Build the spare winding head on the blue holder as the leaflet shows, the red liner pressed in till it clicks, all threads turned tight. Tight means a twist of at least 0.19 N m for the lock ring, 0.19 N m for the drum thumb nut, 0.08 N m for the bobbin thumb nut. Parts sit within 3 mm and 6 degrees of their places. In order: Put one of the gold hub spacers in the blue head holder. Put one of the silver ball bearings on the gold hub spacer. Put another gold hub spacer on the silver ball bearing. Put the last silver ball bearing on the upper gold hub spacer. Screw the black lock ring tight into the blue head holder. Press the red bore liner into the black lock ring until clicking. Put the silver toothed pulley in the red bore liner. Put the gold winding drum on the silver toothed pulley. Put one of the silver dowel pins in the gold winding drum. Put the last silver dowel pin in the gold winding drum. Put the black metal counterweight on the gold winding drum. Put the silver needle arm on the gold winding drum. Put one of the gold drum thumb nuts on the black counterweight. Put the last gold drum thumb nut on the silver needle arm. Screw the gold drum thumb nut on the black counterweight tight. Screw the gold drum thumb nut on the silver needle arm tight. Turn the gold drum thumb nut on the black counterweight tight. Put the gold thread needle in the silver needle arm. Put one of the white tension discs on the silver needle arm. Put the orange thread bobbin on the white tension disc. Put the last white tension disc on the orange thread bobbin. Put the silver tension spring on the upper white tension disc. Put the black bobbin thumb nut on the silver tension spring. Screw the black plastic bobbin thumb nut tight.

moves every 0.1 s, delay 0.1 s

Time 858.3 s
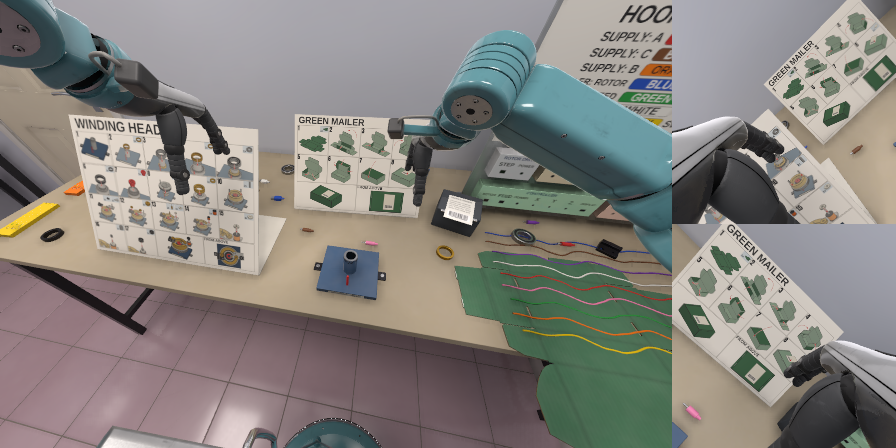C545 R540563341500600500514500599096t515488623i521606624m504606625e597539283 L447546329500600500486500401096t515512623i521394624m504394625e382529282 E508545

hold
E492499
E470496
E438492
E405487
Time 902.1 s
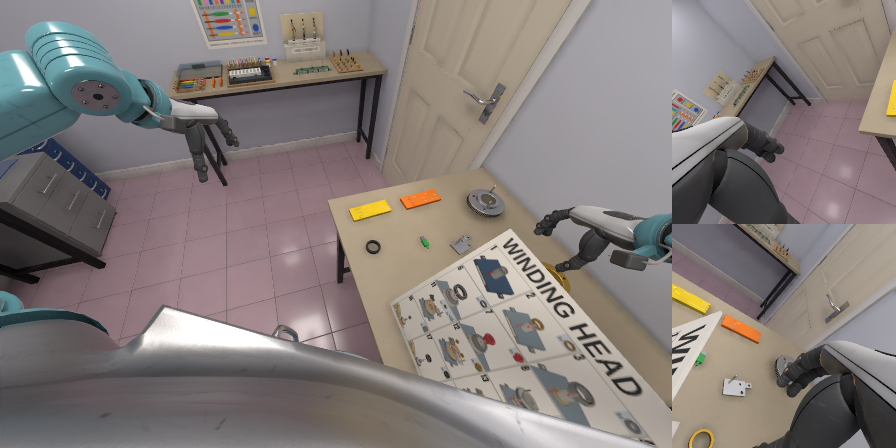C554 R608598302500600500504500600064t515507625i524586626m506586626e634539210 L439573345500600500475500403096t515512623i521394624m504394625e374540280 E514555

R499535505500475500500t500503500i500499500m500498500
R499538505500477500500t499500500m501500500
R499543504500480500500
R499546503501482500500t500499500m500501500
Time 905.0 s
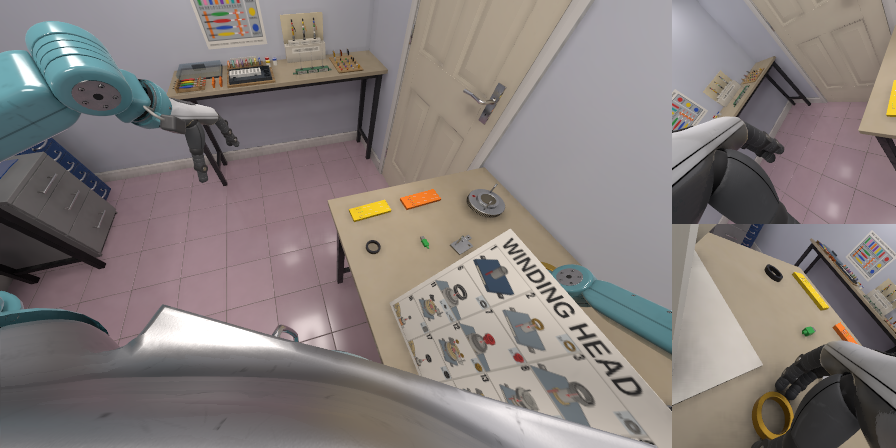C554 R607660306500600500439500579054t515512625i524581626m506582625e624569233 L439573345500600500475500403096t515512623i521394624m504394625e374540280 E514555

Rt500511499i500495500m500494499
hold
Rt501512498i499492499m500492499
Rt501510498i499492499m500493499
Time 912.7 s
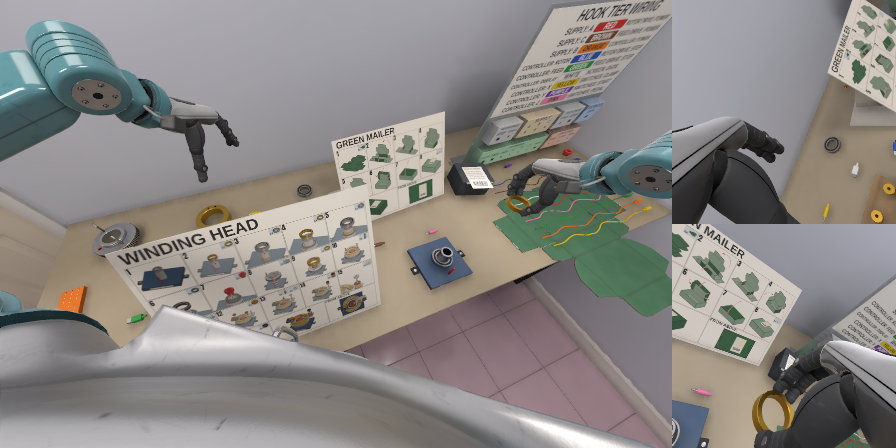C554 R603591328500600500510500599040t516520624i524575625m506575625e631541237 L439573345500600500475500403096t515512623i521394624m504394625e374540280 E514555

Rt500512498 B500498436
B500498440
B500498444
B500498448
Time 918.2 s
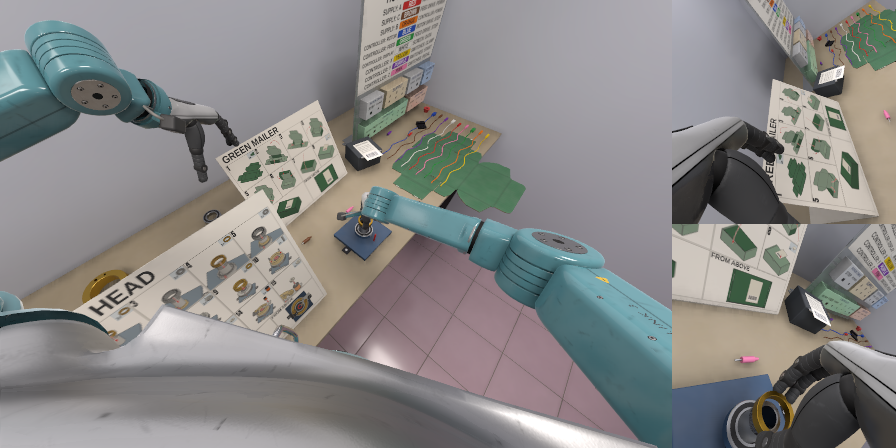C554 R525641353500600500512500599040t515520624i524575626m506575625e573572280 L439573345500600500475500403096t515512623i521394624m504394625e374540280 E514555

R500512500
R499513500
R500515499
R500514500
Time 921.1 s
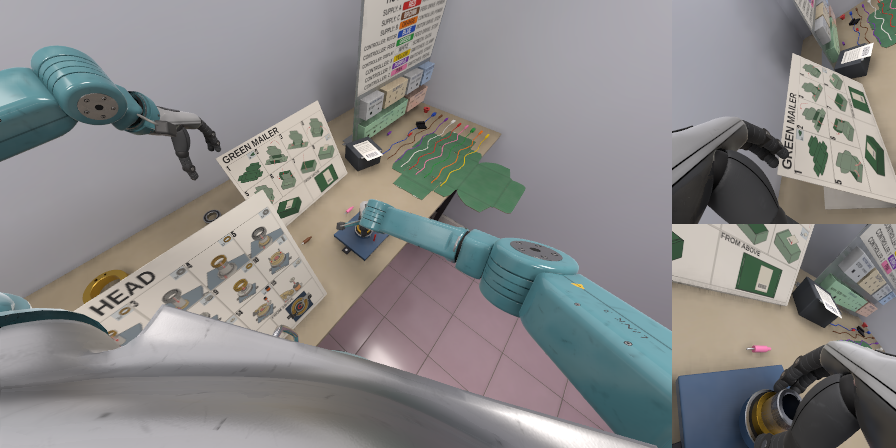C554 R525650353500600500512500599047t515516624i524579626m506579625e570575279 L421583355501600499490499401079t515499625i524406626m506406625e372537274 E514555

R512479493500501500500 L464530519501492501500t500488500i500506501m500506500
R521475487e535488498 L469536516500492501500t500502500i500501500m501500500
R532473482499502500500e545486494 L476541513500494501500
R539473477499502500500e550486488 L480546511501495500500m500497500
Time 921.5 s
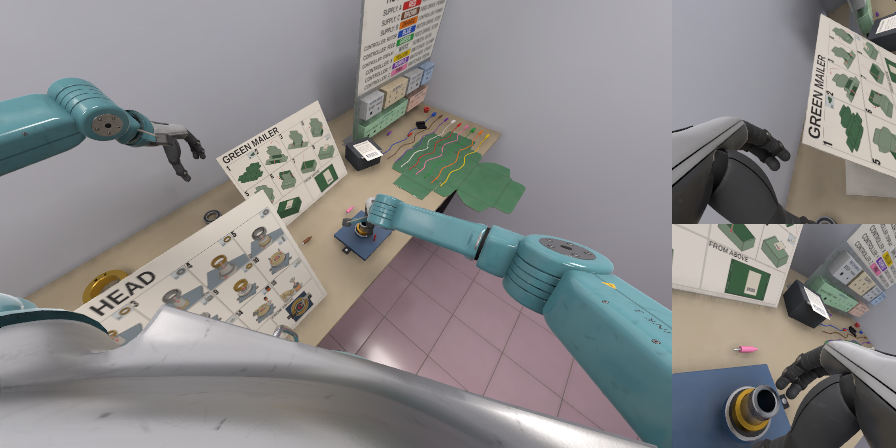C554 R531640349500600501513499599057t515511624i524583625m506583625e584570277 L407597363500600499501499400069t515493625i524409626m506409625e372540275 E514555

R543473474499502500500e551486482 L483549509501496500500t500503499
R545473473499502500500e549484477 L484550509501496500500
R546475472499502500500e547483474 L485551508500496501500
R547477472499502500500e544482471 L485551508500496501500
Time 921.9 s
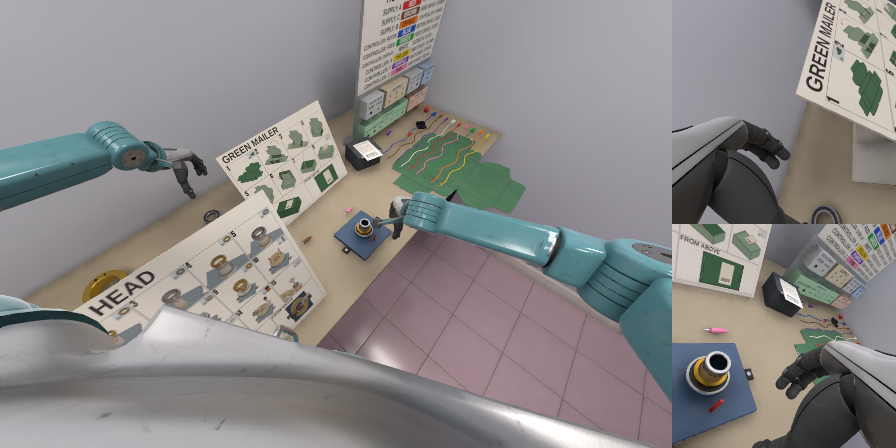C554 R549629338500600501516499599057t515511624i524583625m506583625e605564268 L399617367501600500507500400077t515499624i524407626m506407625e375549279 E514555

R548478472499502500500e542481467 L485551509501496500500
R548479472499502500500e539480463 L484549509501496500500
R548481471499502500500e535481460 L486545507500497501500
R548482471499502500500e532480457 L488538507500497501500
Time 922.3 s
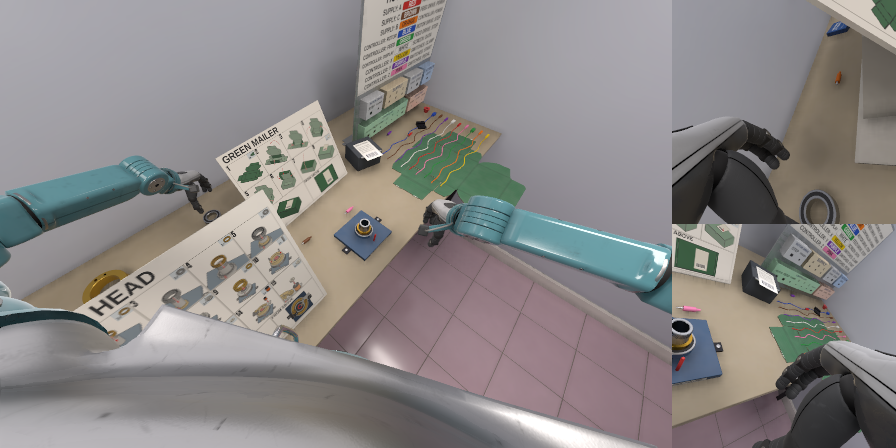C554 R568620326500600500519500598057t515511624i524583625m506583625e621556252 L393638370500600499513499401077t515499624i524407626m506407625e381561283 E514555

R549484470500502500500e527481454 L492527505
R549486470500502500500e524479451 L495517503501499500500
R550488470499502500500 L498508502501499500500
R549489471499502500500
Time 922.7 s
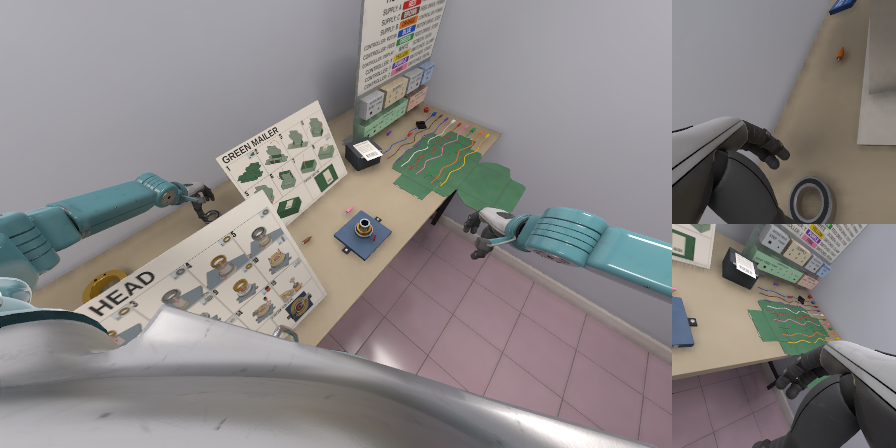C554 R589613313500600501522499598057t515511624i524583625m506583625e631547232 L389649372500600500515500401077t515499624i524407626m506407625e385566285 E514555

R544490474499502500500
R537492477500502500500
R527495484
R518497489500501500500
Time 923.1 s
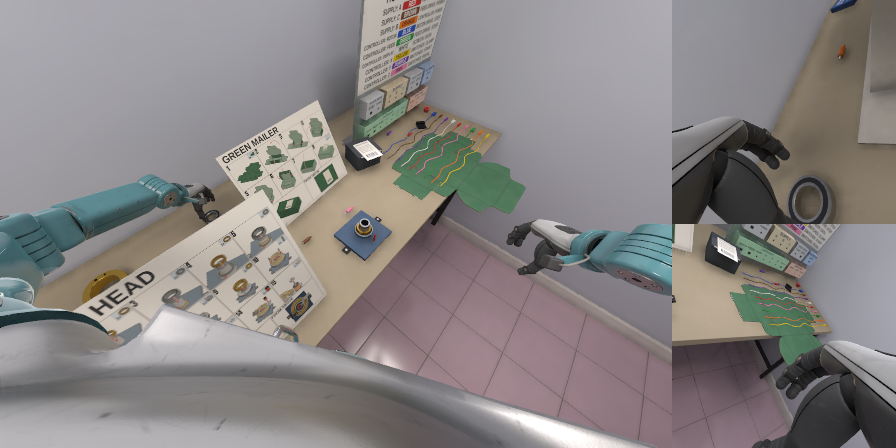C554 R606609303500600500524500597057t515511624i524583625m506583625e634541215 L389649372500600500515500401077t515499624i524407626m506407625e385566285 E514555

R509499495
hold
hold
hold
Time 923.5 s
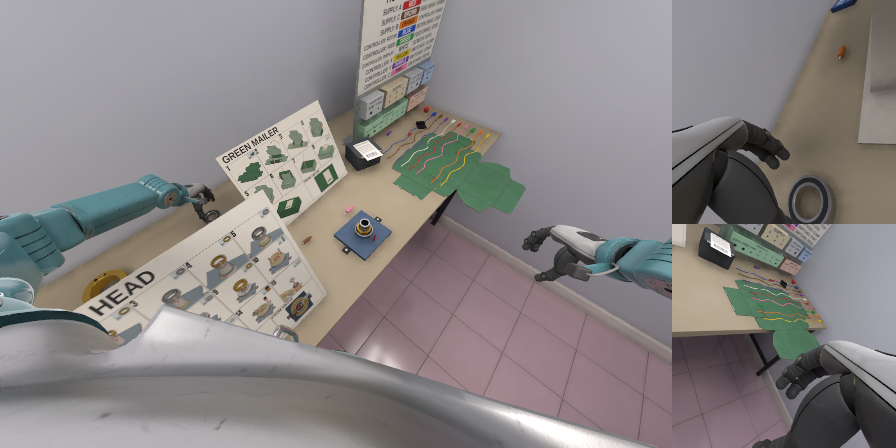C554 R609608301500600500525500597057t515511624i524583625m506583625e634540213 L390649372500600500515500401077t515499624i524407626m506407625e385566285 E514555

L499502500
L497505501
L496509501
L496512502
L497514501
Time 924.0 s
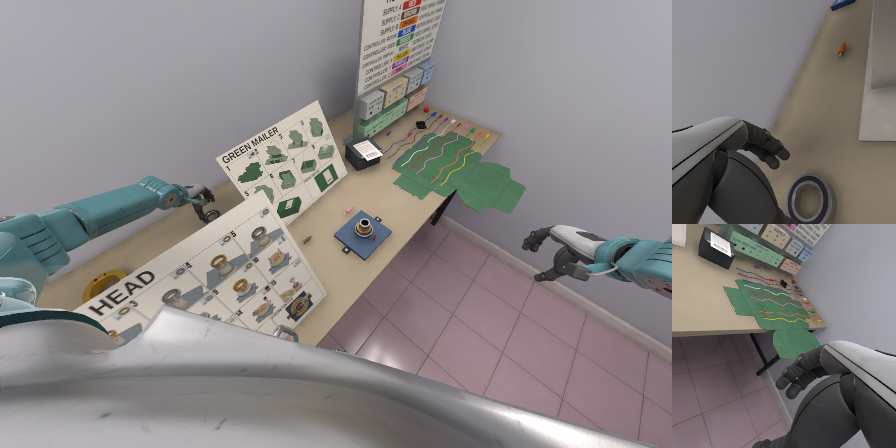C554 R609608301500600500525500597057t515511624i524583625m506583625e634540213 L388651373500600500515500401077t515499624i524407626m506407625e387568286 E514555

L499515500
L499515500
L500514500t500496500i500502500m500503500
L500511500t500495500i500504500m500505500
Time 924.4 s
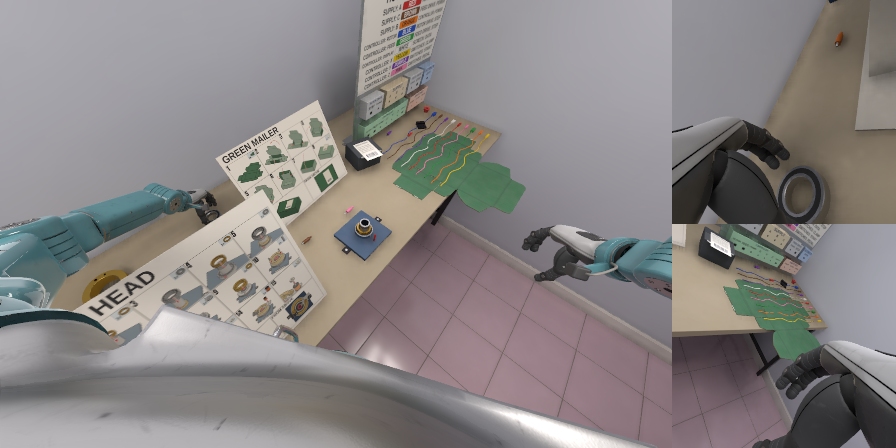C554 R609608301500600500525500597057t515511624i524583625m506583625e634540213 L388657373500600500515500401077t515499624i524407626m506407625e391572288 E514555

L500507500
L500504500t500497500i500501500m500501500
Lt500493500i500502500m500502500
Lt499500500m500501500
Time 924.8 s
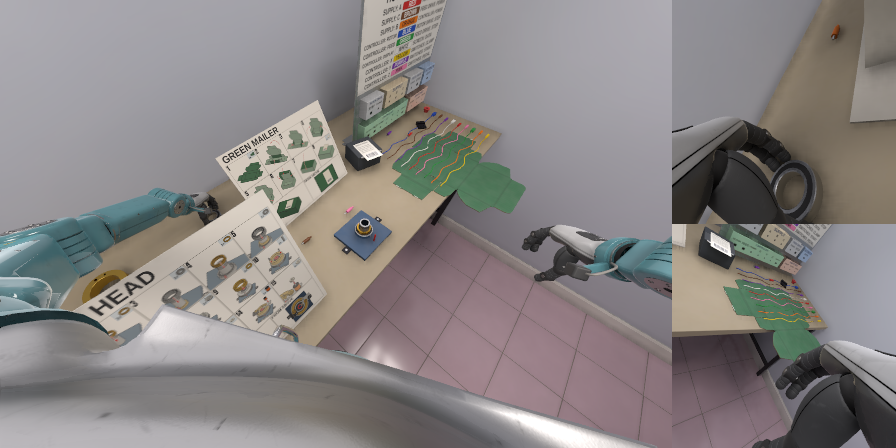C554 R609608301500600500525500597057t515511624i524583625m506583625e634540213 L388660373500600500515500401068t516494624i524411626m506412625e393573288 E514555

Lt500497500m500503500
Lt500495500i500504500m500505500
Lt500495500i500504500
Lt500495500i500504500m500505500
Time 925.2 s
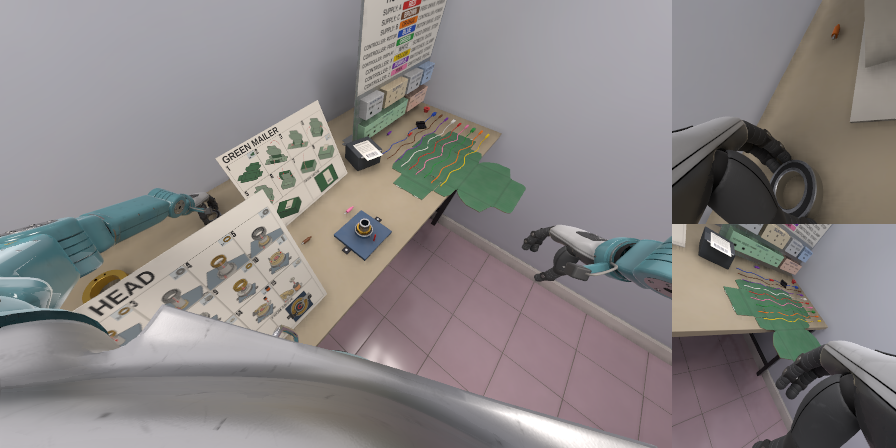C554 R609608301500600500525500597057t515511624i524583625m506583625e634540213 L388660373500600500515500401059t515489624i524415626m506416625e393573288 E514555

Lt500501500i500504500m501500500
Li500504500
Lt500498500i500500499m500501500
Lt500492500i500501500m500504500
Lt501486499i500503500m499506499
Lt501485499i499506500m500507499
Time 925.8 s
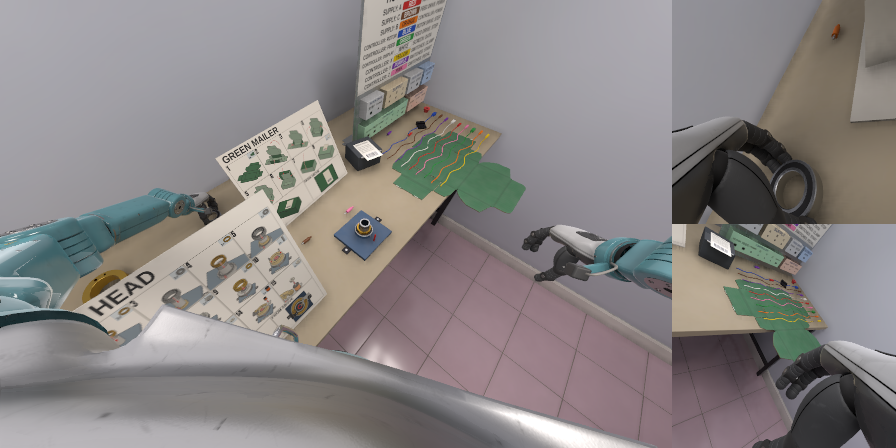C554 R609608301500600500525500597057t515511624i524583625m506583625e634540213 L388660373500600500515500401056t516487624i524416625m506416625e393573288 E514555

Li499507500m500508499
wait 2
L500497500
L500493500
L500487500
L501481499
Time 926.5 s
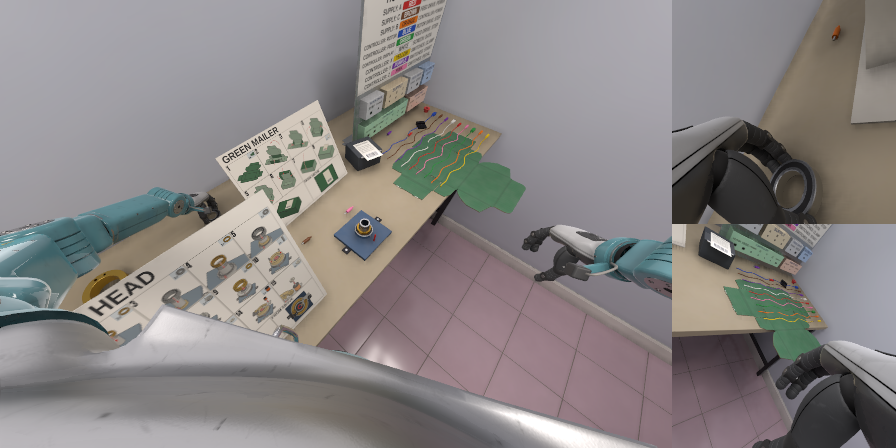C554 R609608301500600500525500597057t515511624i524583625m506583625e634540213 L388658373500600500515500401055t516487625i524417626m506417625e391571287 E514555

L504471497500498500500
L507464495500496500500
L510458493500494500500
L513455490500493500500
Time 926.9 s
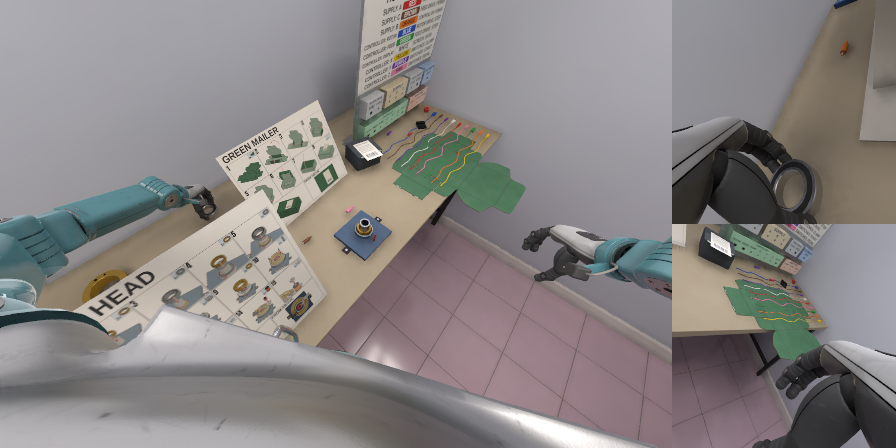C554 R609608301500600500525500597057t515511624i524583625m506583625e634540213 L390646371500600500519500402055t516487625i524417626m506417625e383563283 E514555

L515453489500492500500e483471491
L515452489499491499500
L515451489499491499500
L516451489499492500500
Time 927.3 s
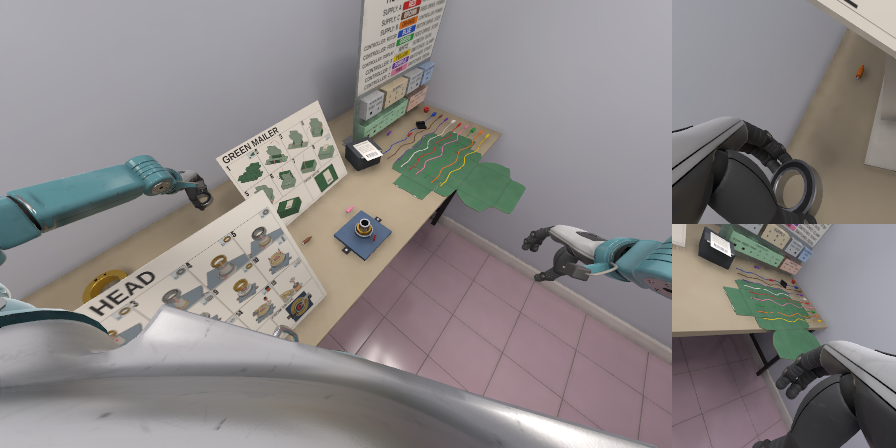C554 R609609301500600500525500597057t515511624i524583625m506583625e634540213 L396626367500600500531501405055t516487625i524417626m506417625e376552279 E514555

L516452489499492500500
L515452489499491499500
L515451489500491499500
L516452490500492500500
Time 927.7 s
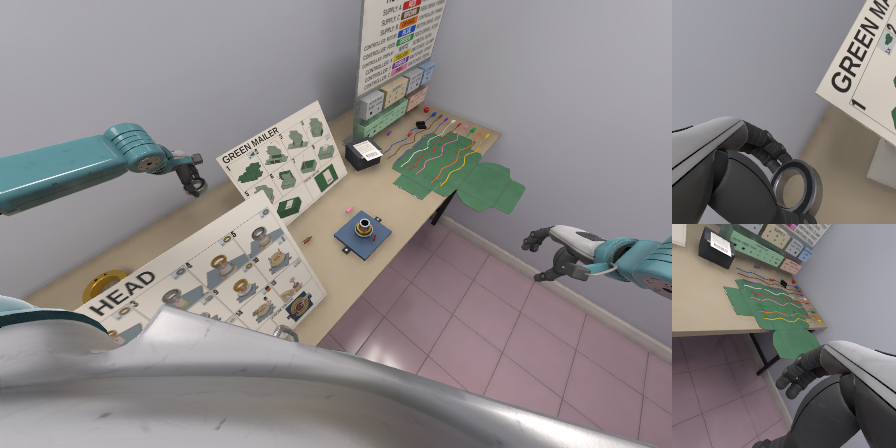C554 R609609301500600500525500597057t515511624i524583625m506583625e634540213 L402606362500600500543500410055t516487625i524417626m506417625e374545278 E514555

L519457490499493500500
L524464490499493500500
L531475491499494499500
L538486492499496499500
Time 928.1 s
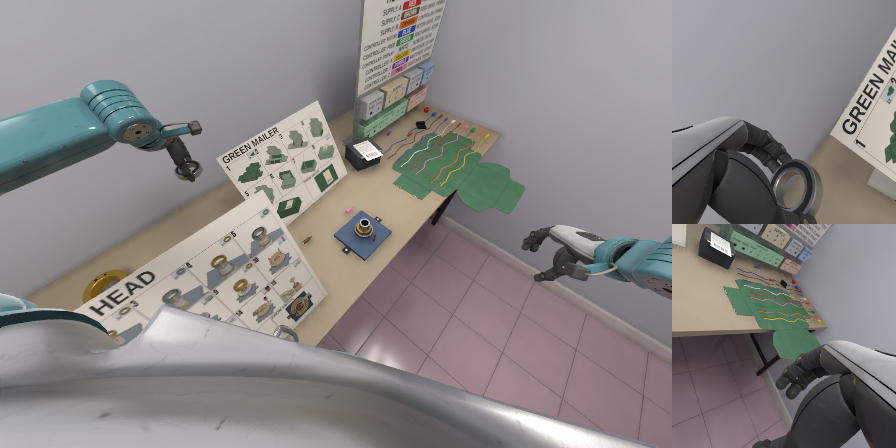C554 R609609301500600500525500597057t515511624i524583625m506583625e634540213 L411589358499600501553501415055t516487625i524417626m506417625e376546281 E514555

L545497493499498500500
L550504493499498500500e526523530
L551507494
L551507494500499500500
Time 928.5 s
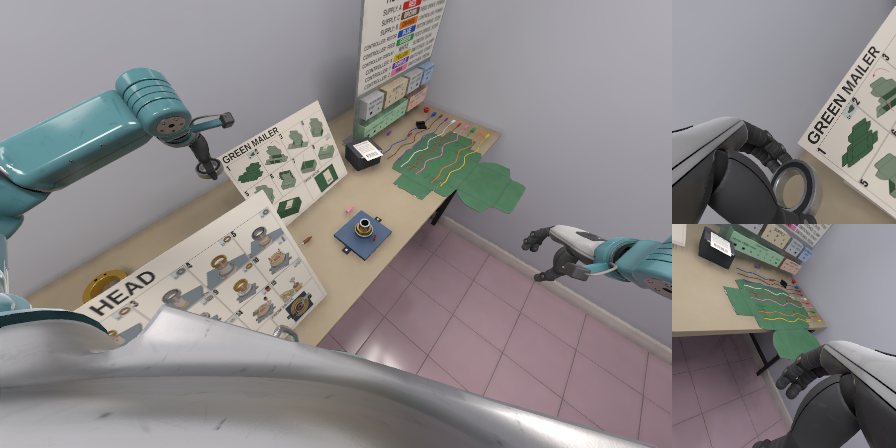C554 R609609301500600500525500597057t515511624i524583625m506583625e634540213 L429588354500600500556500417055t516487625i524417626m506417625e386555293 E514555

L551508493500499500500
L551508493500499500500e537511528
L552508493499499500500e535496529
L551507493499499500500e534484530
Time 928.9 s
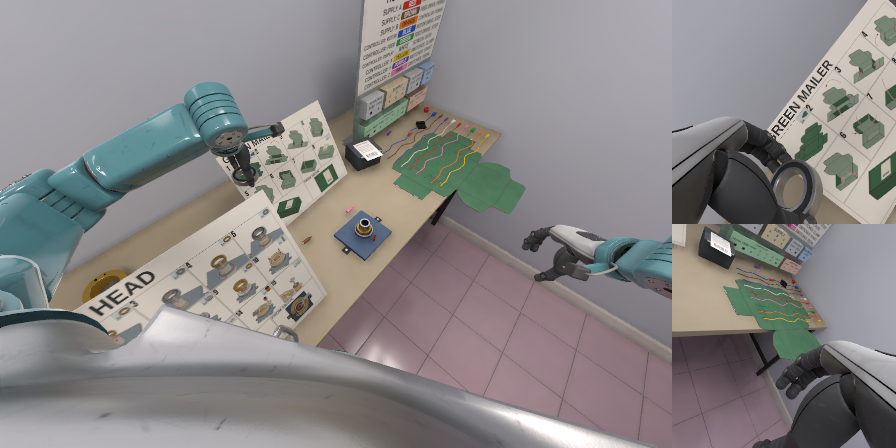C554 R609608301500600500525500597057t515511624i524583625m506583625e634540213 L451592351500600500557500418055t516487625i524417626m506417625e402560305 E514555

L550507493500499500500e535481528
L550507493500498500500e539482526
L550507493e542486522
L550507493500499499500e545489518
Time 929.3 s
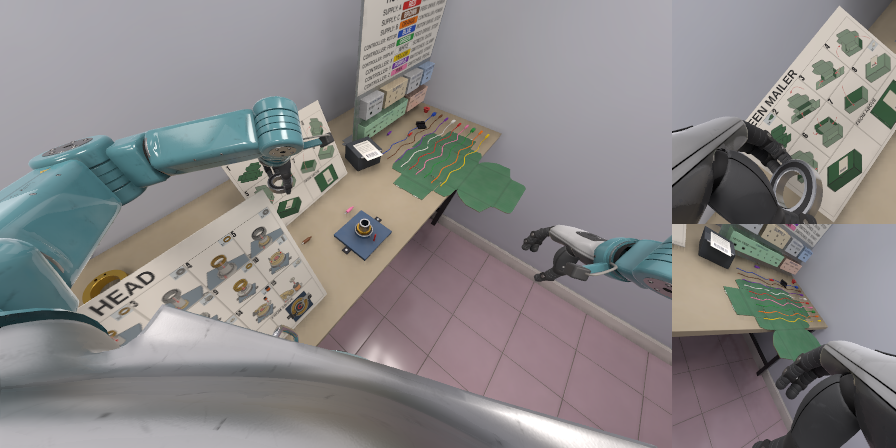C554 R609609301500600500525500597057t515511624i524583625m506583625e634540213 L472595348499600500559500419055t516487625i524417626m506417625e419553315 E514555

L551507493500499499500e547491514
L551508493e549487512
L549511495e548483509
L544514497500501500500e544488504
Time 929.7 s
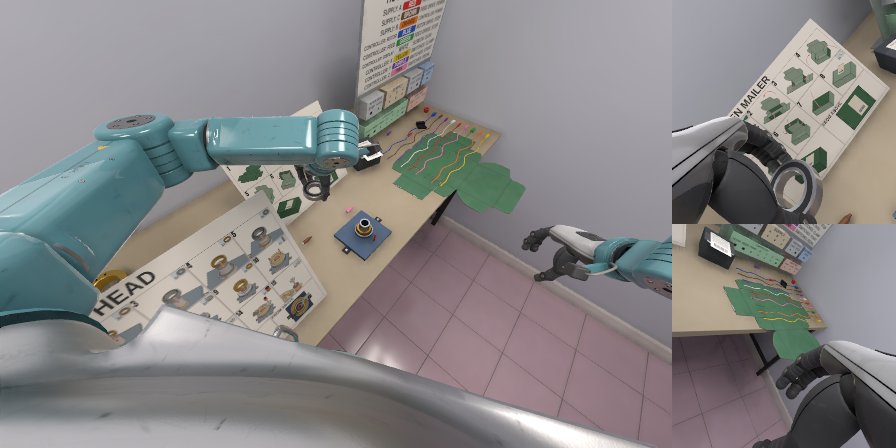C554 R609609301500600500525500597057t515511624i524583625m506583625e634540213 L493599345500600500560500420055t516487625i524417626m506417625e439548320 E514555

L539521501500504500500e537500499
R500500500 L534529505500508499500e529511496
L529537508500511499500e523516495
L525541511500512499500e519518494
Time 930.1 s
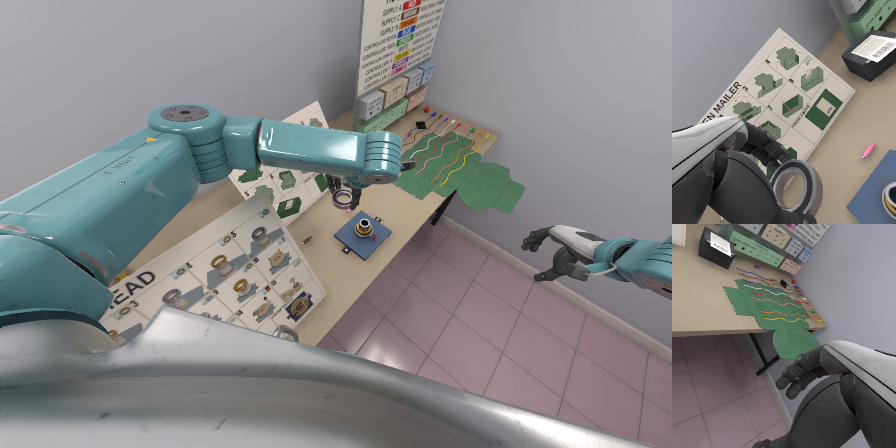C554 R609609301500600500525500597057t515511624i524583625m506583625e634541213 L510609346500600500554500416055t516487625i524417626m506417625e453550319 E514555

L523544512500513500500e518519492
L523543512500513499500e519519490
L521539511501512499500
L517533509501511499500t500486498i500506499
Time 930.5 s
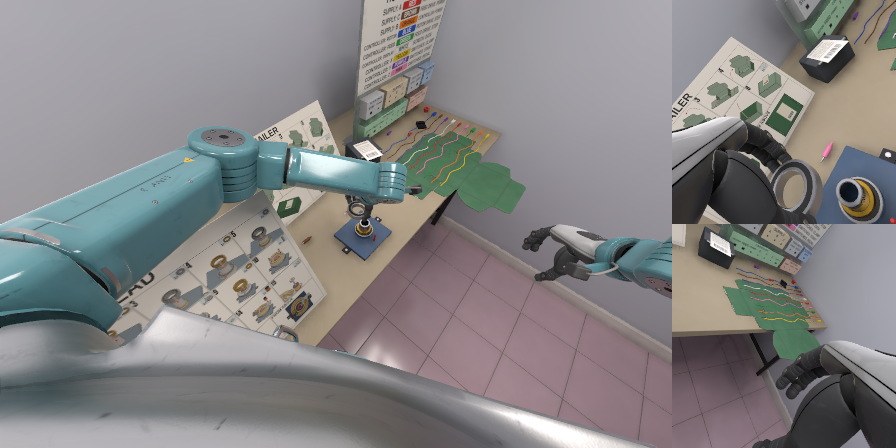C554 R609609301500600500525500597057t515511624i524583625m506583625e634540213 L520627351500600499539499408055t516487625i524417626m506417625e462558315 E514555

L512525506501508500500
L507516504500505500500
L503507502
hold
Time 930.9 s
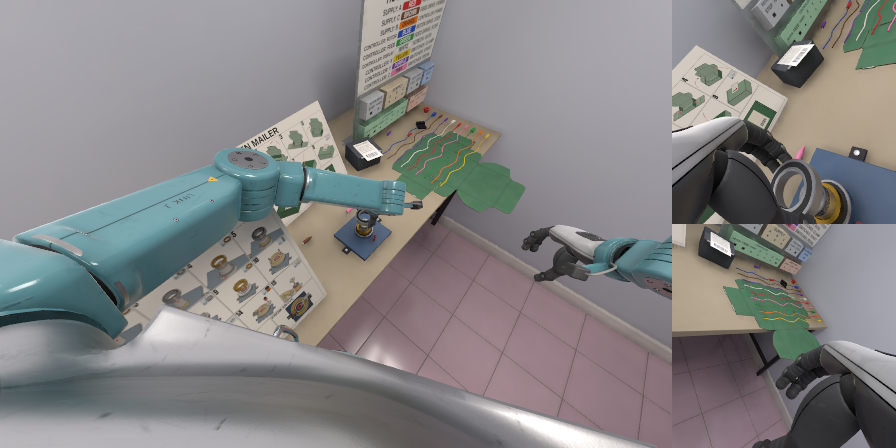C554 R609609301500600500525500597057t515511624i524583625m506583625e634540213 L524636353499600499529500404055t515487624i524417625m507417625e465562312 E514555

L500500500
hold
hold
L500502500
L501504500
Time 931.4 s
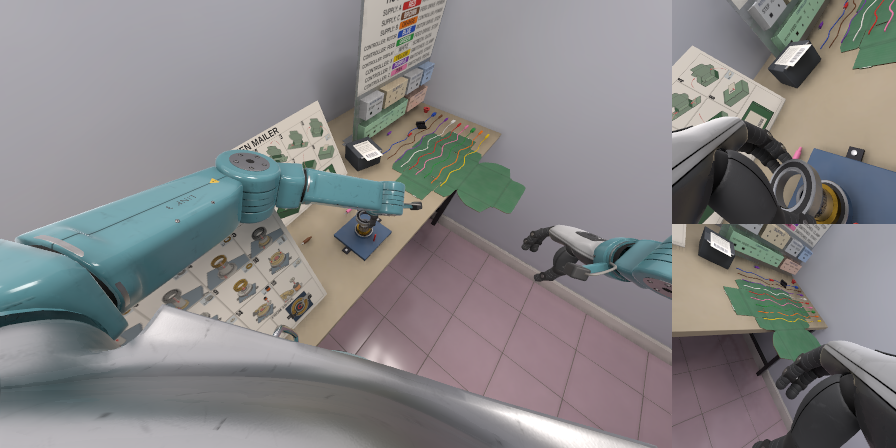C554 R609609301500600500525500597057t515511624i524583625m506583625e634540213 L524637354500600500529500404055t515487624i524417625m507417625e465562312 E514555

L501507499
L501509499
L500510499
L500510499
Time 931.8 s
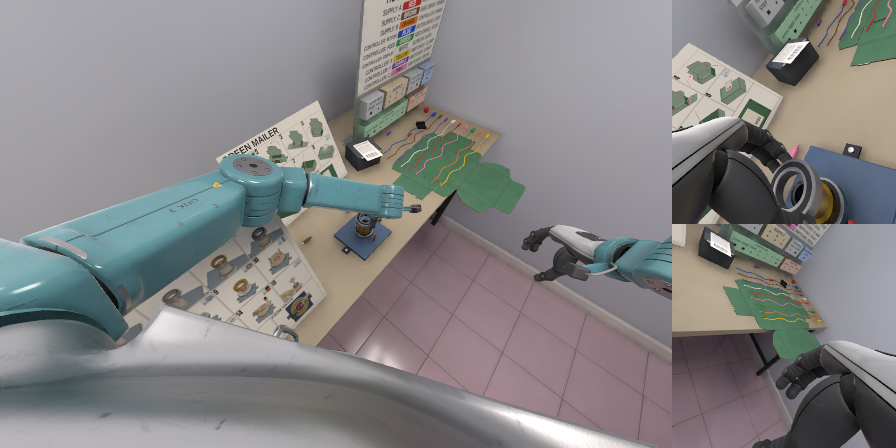C554 R609609301500600500525500597057t515511624i524583625m506583625e634540213 L525640353500600500529500404055t515487624i524417625m507417625e467565311 E514555

L500512500
L500513500
L500512500
L501511500e501511494
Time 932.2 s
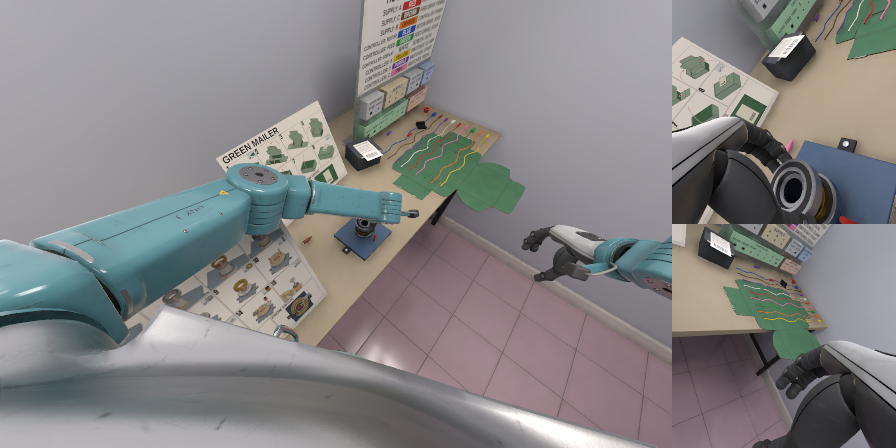C554 R609609301500600500525500597057t515511624i524583625m506583625e634540213 L525645353500600499529500404055t515487624i524417625m507417625e468568309 E514555

L501508500e500510494
L500505500e499508496
L500501500e499503498
Le499501499
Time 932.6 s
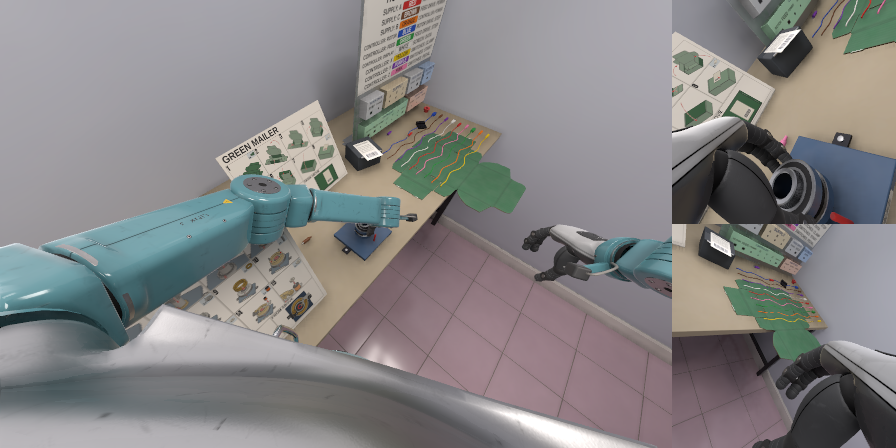C554 R609608301500600500525500597057t515511624i524583625m506583625e634540213 L525648353500600500529500404055t515487624i524417625m507417626e469571307 E514555

L500500500
hold
hold
L500500500t501493499i500503500m499504499
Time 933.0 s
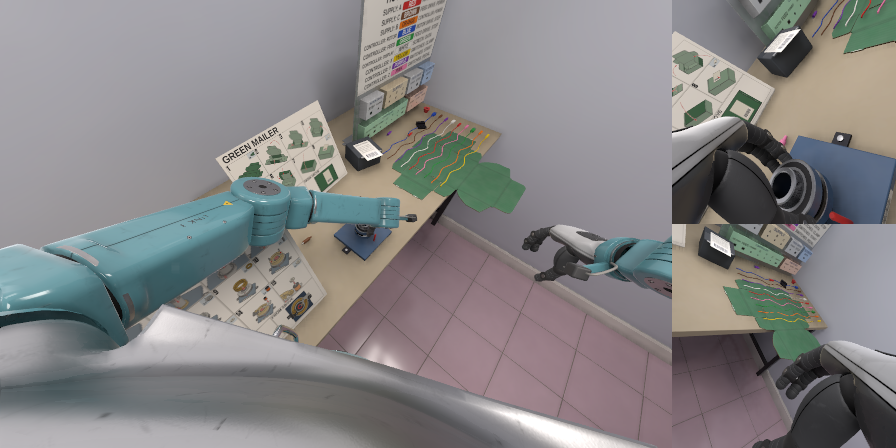C554 R609608301500600500525500597057t515511624i524583625m506583625e634540213 L525648353500600500529500404058t515489624i524417625m506416626e469571307 E514555

Lt500501500i500501500m500501500
Li500499500m500499500
Lt500501500i500498500m500498500
Lt500501500i500497500m500497500
Lt500502500i500497500m500497500
Lt500509500i500493500m500493500
Lt500508500i500495500m500495500
Lt500506500m500497500
hold
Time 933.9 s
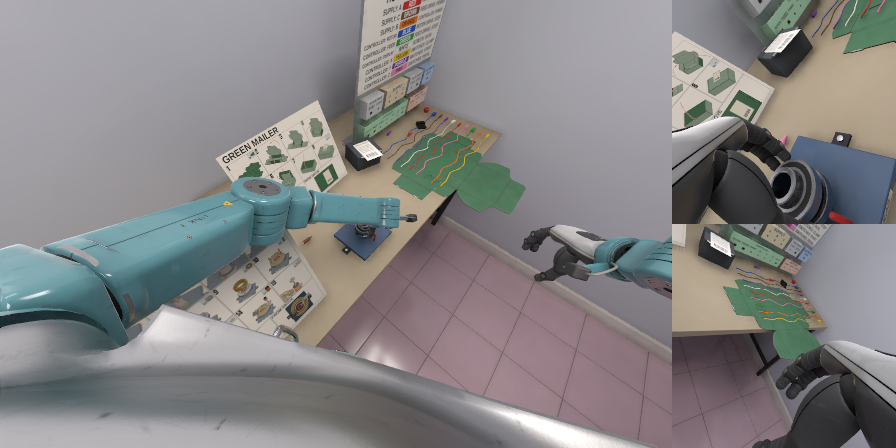C554 R609608301500600500525500597057t515511624i524583625m506583625e634540213 L525648353500600500529500404072t515497624i524410625m506409625e469571307 E514555

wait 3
L500498500
L500494500e495502501
L500489500e493501502
L500482500500499500500
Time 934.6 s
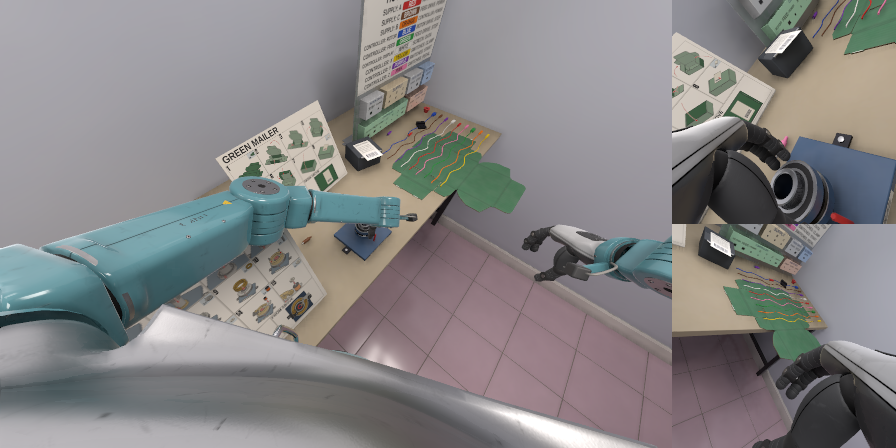C554 R609608301500600500525500597057t515511624i524583625m506583625e634540213 L525646353500600500529500404073t515498624i524409625m506409625e467571307 E514555

L501472501501497500500
L497464500500495500500
L493459499500494500500
L485457498
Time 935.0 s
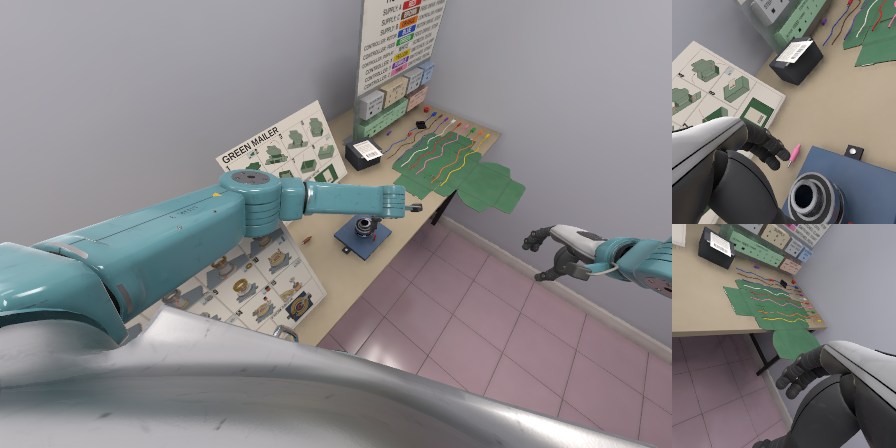C554 R609608301500600500525500597057t515511624i524583625m506583625e634540213 L524634353500600500534500406073t515498624i524409625m506409625e463566311 E514555

L476458496500501500500e467476518
L468460494499505500500e457473518
L462461492499508501500
L459463491499510501500
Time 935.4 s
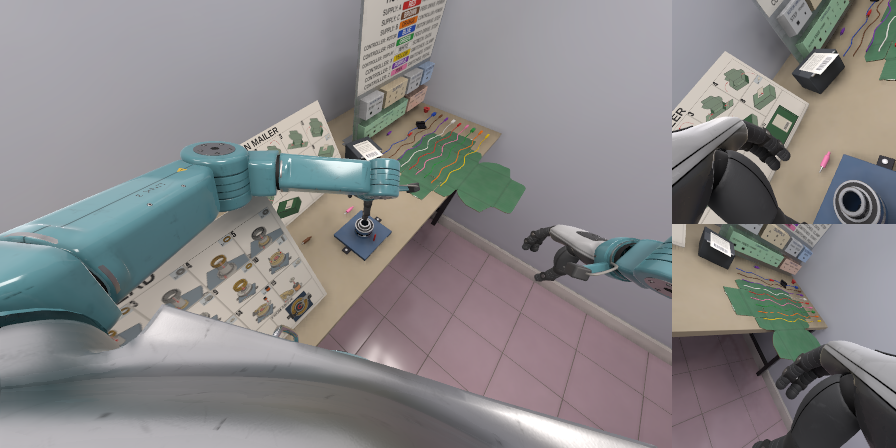C554 R609609301500600500525500597057t515511624i524583625m506583625e634540213 L513617351501600501531500405073t515498624i524409625m506409625e446557318 E514555

L459463491499510500500
L459463491499510500500
L459463491499511501500e448477495
L459463491499511501500e449474491
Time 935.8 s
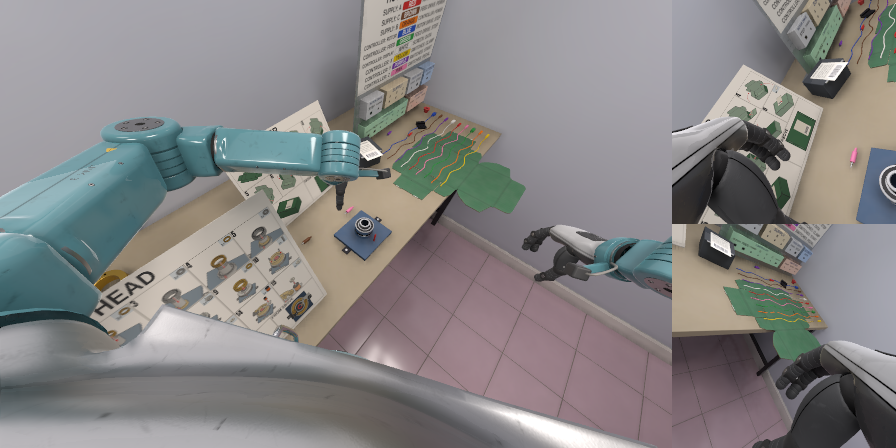C554 R609609301500600500525500597057t515511624i524583625m506583625e634540213 L496601348501600501517501401073t515498624i524409625m506409625e424548318 E514555

L459463491499511500500
L459463491499511500500
L459464491499510501500
L457467492499510501500
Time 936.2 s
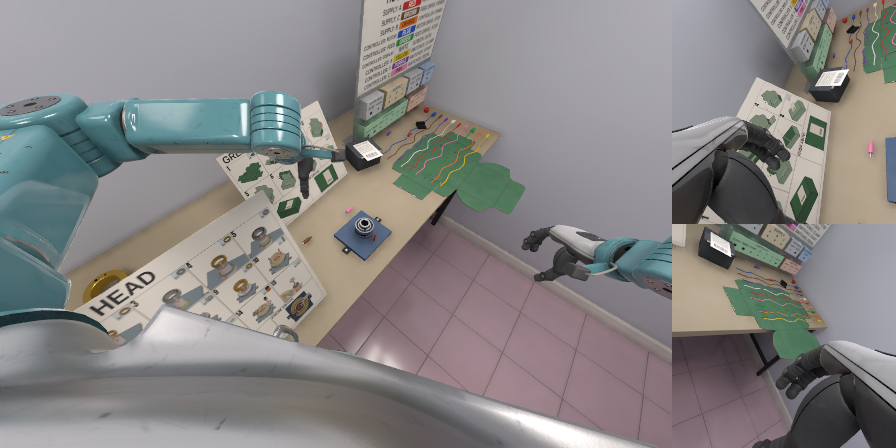C554 R609609301500600500525500597057t515511624i524583625m506583625e634540213 L479585344501600501501501400073t515498624i524409625m506409625e403539311 E514555

L455472494500510500500
L453479498500510500500
L450487501499510500500
L450493503499509500500
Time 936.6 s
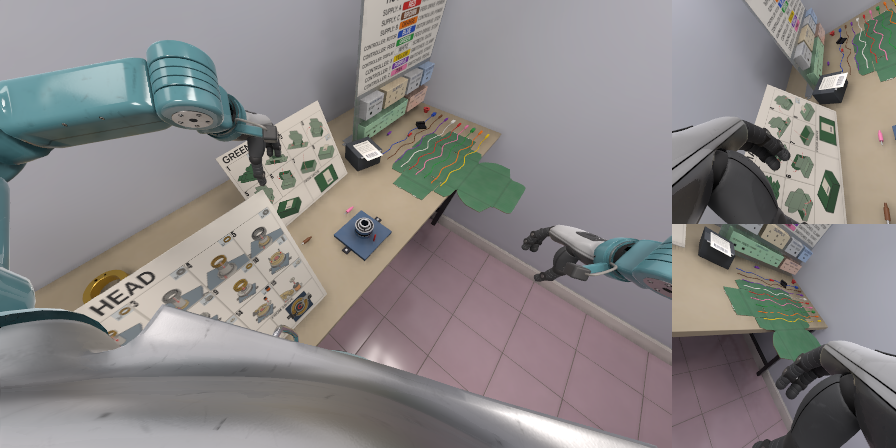C554 R609609301500600500525500597057t515511624i524583625m506583625e634540213 L460575343500600501487501401073t515498624i524409625m506409625e384535295 E514555

L454498504500508500500
L464500504500506500500
L475500504500504500500
L486500502
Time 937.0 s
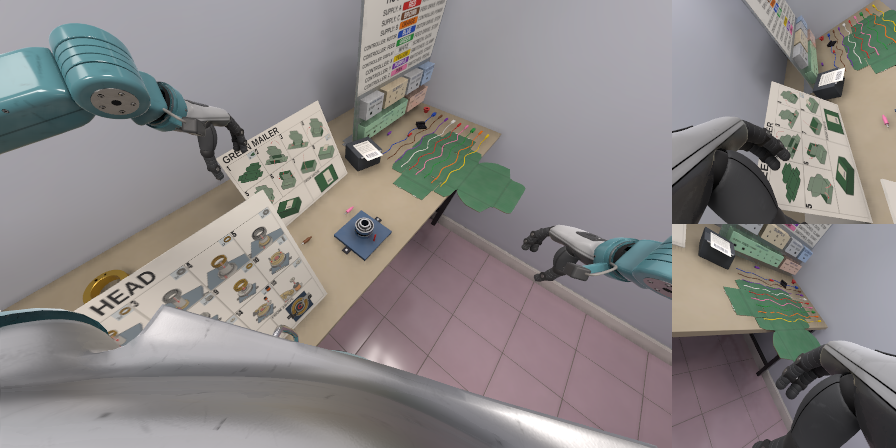C554 R609609301500600500525500597057t515511624i524583625m506583625e634540213 L443573344501600500476500403073t515498624i524409625m506409625e375534280 E514555

L495500501500501500500
hold
L500500500
hold
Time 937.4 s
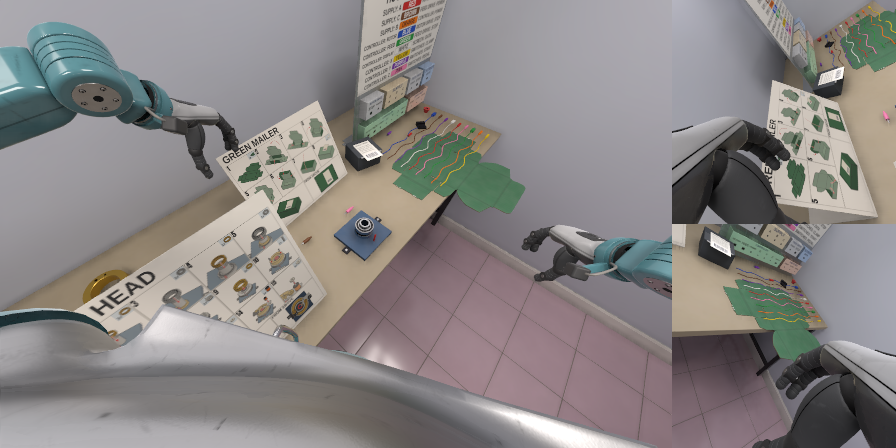C554 R609609301500600500525500597057t515511624i524583625m506583625e634540213 L440573344501600500475500403073t515498624i524409625m506409625e374534279 E514555

hold
B500499504
B501497513
B501495523
B501493532
B502491540
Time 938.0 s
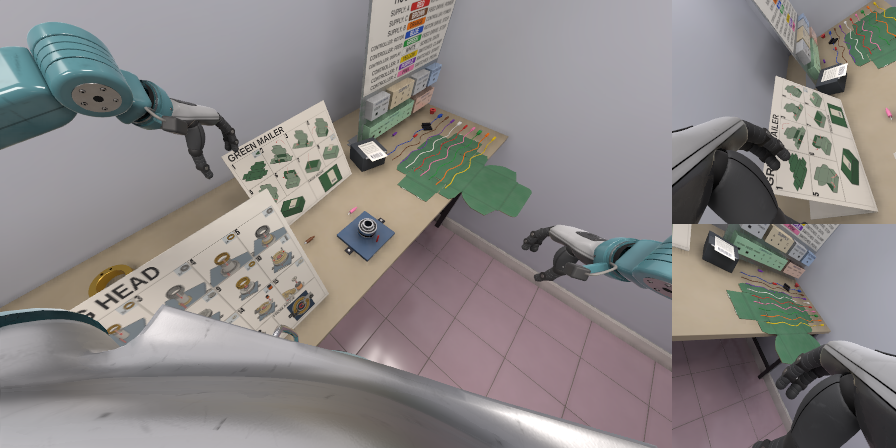C554 R609609301500600500525500597057t515511624i524583625m506583625e634540215 L440573344501600500475500403073t515498624i524409625m506409625e373534277 E514555

L500500500 B503489549
B503488556
B503487562
B504486568
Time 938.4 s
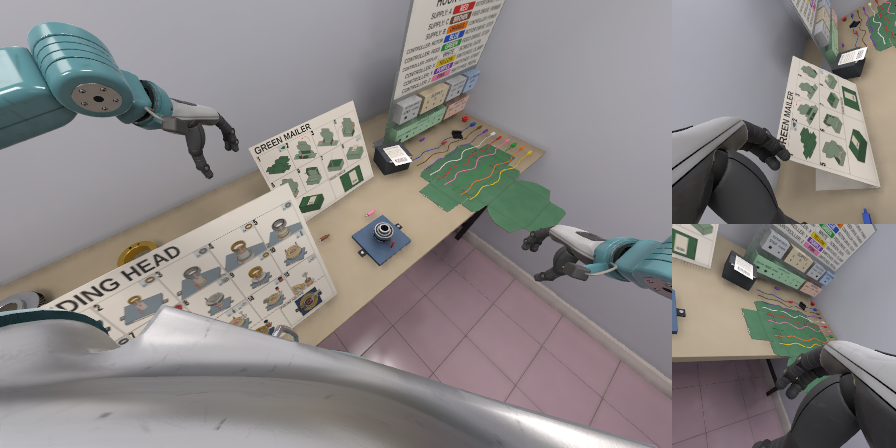C554 R609609301500600500525500597057t515511624i524583625m506583625e635540216 L440573344501600500475500403073t515498624i524409625m506409625e373534276 E514555

B505484573
B505483576
B504483579
B504483581
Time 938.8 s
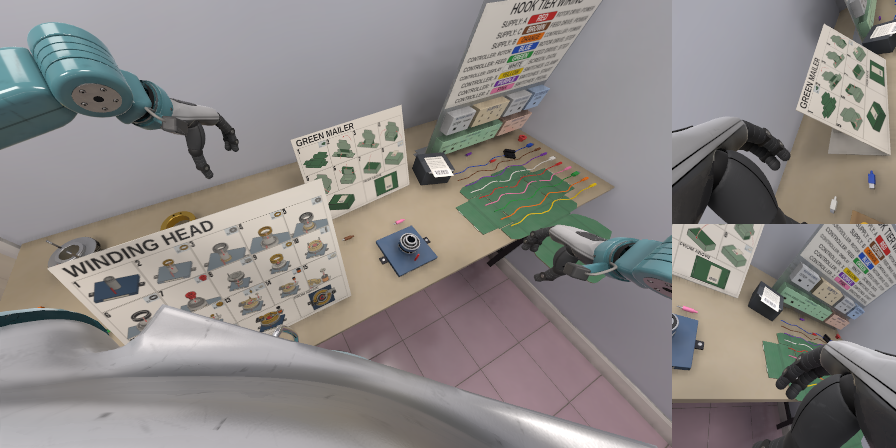C554 R609609301500600500525500597057t515511624i524583625m506583625e635540217 L440573344501600500475500403073t515498624i524409625m506409625e373534275 E514555

B505483581
B505483580
B505483578
B504484575
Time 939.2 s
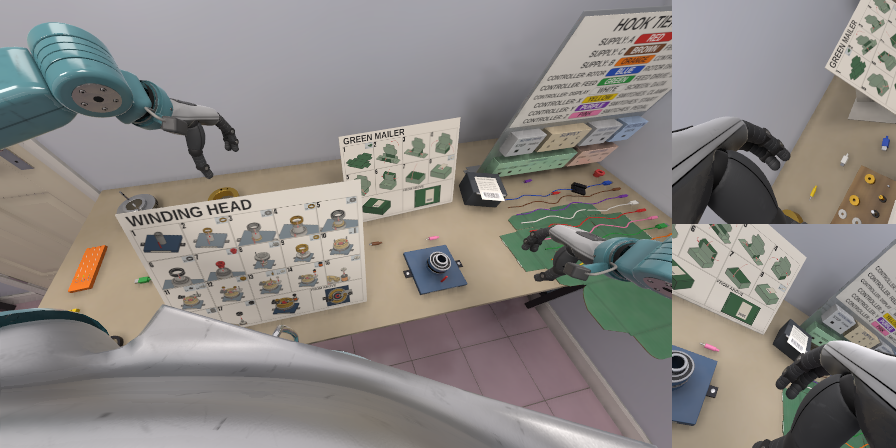C554 R609609301500600500525500597057t515511624i524583625m506583625e635540217 L440574344501600500475500403073t515498624i524409625m506409625e373534275 E514555

B504485570
B504486565
B504487560
B503489553
